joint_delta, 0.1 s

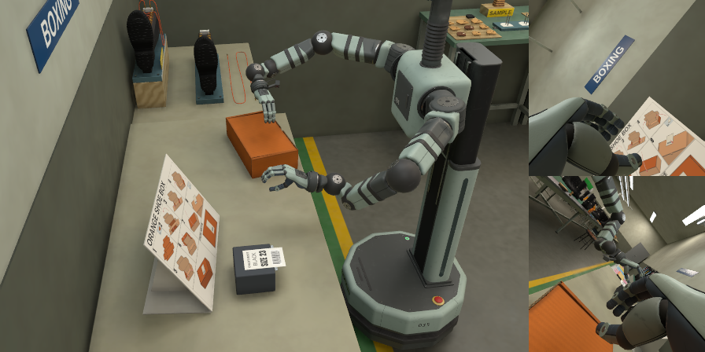R joints 100 33 42 55 -37 -74 -78, 562 -150 951, -6 42 -90, -16 89 43, 19, tips 13 23 105, 18 55 106, 3 56 105, -11 56 102. L joints 82 50 48 102 -73 38 -119, 616 239 952, 89 -4 -45, -45 5 -89, 37, tips 13 -15 104, 17 -64 105, 4 -64 105, -10 -65 103. Torso joints 696. Base. Camera 760 1496 1890, -8 -81 -58, -99 11 -1

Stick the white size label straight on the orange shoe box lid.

R501500499501500501500501t500500500i500500500m500500500r500500500 L500500500500500500500499t500500500i500500500m500501500r500500500 B476557501
